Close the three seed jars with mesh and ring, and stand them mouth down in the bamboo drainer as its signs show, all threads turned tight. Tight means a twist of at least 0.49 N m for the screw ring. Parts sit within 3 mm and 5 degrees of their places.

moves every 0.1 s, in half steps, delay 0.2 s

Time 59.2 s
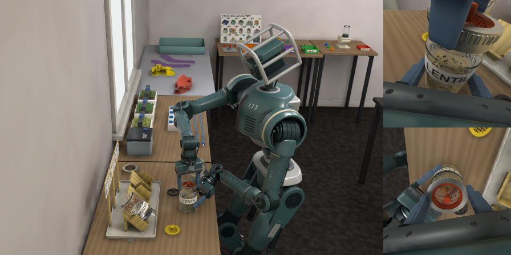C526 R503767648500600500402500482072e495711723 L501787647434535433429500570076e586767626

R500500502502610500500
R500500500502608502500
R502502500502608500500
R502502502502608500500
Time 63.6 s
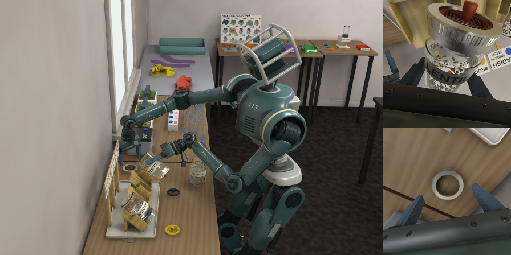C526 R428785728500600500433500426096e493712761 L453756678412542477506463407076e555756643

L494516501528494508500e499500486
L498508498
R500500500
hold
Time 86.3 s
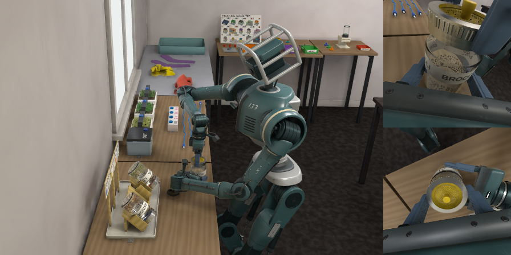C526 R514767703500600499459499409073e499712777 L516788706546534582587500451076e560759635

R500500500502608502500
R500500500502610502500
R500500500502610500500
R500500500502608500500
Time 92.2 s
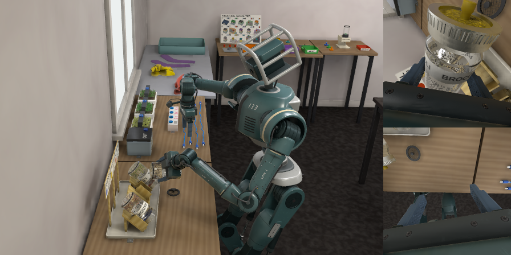C526 R500733717500600500473500596088e503697790 L466757663434562544507562422076e563754605

L449480446443492539500
L450496450440490536500
L454514459442488532500
L468524475452490523500
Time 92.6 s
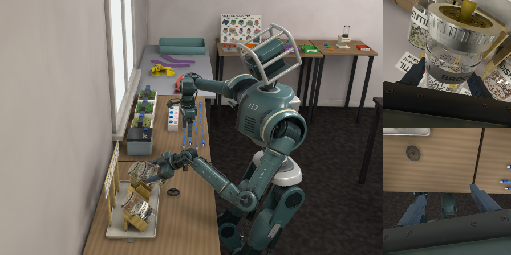C526 R500733717500600500473500596088e503697790 L455754652416552516497526404076e561752604

L483524487467492516500
L493516495483496508500
hold
hold
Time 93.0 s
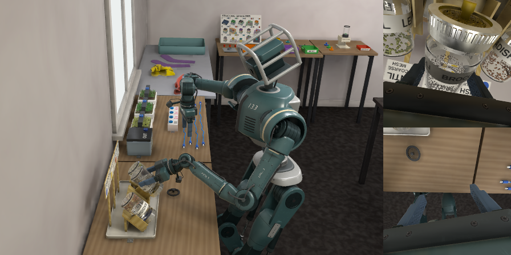C526 R500733717500600500473500596088e503697790 L451759649409542499501500400076e561753607

hold
L487518497
L472536496500498500500
L469544497
L475536499
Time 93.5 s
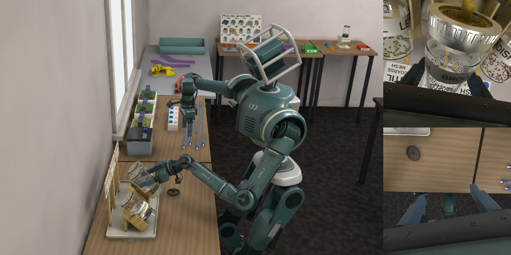C526 R500733717500600500473500596088e503697790 L449761648409542499501500400076e560754609

L485528499
L496520499
L500512498
L500506500500500500520
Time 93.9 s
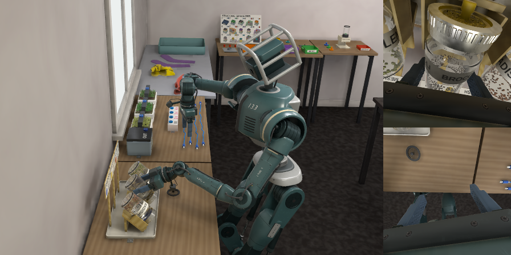C526 R500733717500600500473500596088e503697790 L444769648409542499502500400076e559754611

hold
hold
hold
hold
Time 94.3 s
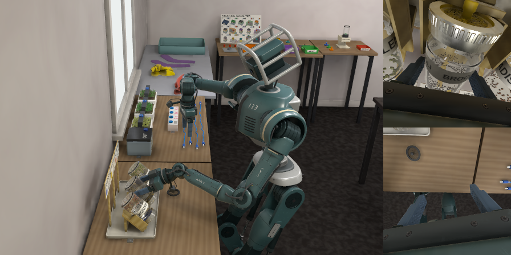C526 R500733717500600500473500596088e503697790 L444770648409542499502500400095e559754612

hold
L520492499
L543480500
L572462500e540508468
L589448502e549506462
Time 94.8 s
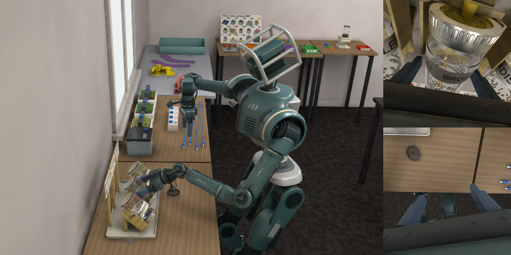C526 R500734717500600500473500596088e503697790 L447769648409542499502500400096e562755610

L595438503
L595432503
L595432501
L593438502498500498500
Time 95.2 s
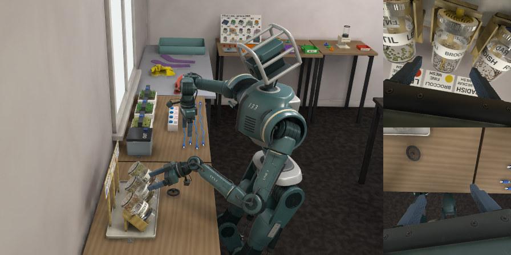C526 R500733717500600500473500596088e503697790 L465758648409542499502500400096e572756603

L576450501e522498481
L551464501500500500500
L527482500
L508494500
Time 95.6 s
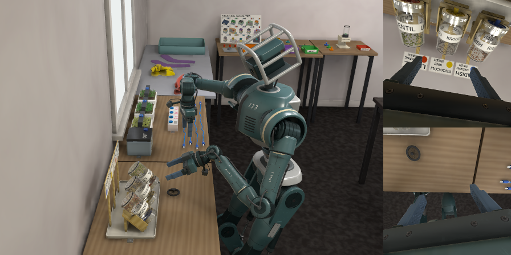C526 R500733717500600500473500596088e503697790 L482746648409542499501500400096e577756599

hold
hold
hold
hold
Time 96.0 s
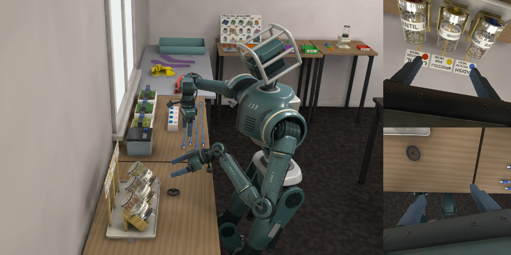C526 R500733717500600500473500596088e503697790 L484744648409542499502500400096e577756599

hold
hold
hold
hold
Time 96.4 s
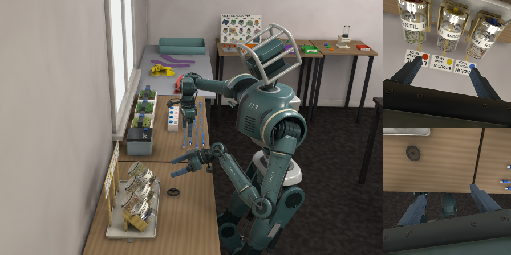C526 R500733717500600500473500596088e503697790 L484744648409542499502500400096e577756599

hold
hold
hold
hold
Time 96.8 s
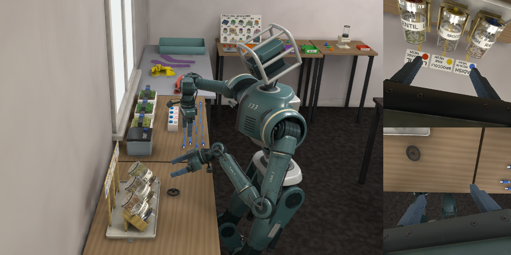C526 R500733717500600500473500596088e503697790 L484744648409542499501500400096e577756599

done
